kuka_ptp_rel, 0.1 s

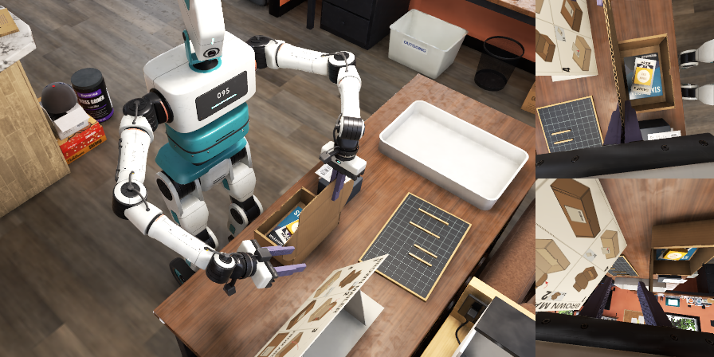R joints 89 42 -105 60 -21 57 95, 632 -154 194, 21 83 -51, -97 25 1, 53. L joints 100 19 -93 67 -76 88 -36, 562 80 222, 1 -14 -99, -100 -10 0, 3. Torso joints 396. Base. Camera 1129 -709 1408, -48 44 -76, 68 74 0

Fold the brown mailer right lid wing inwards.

R: PTP_REL {A1 0.28, A2 0.43, A3 -0.20, A4 0.83, A5 -0.27, A6 -0.05, A7 0.27}
L: GRIP(0.0)
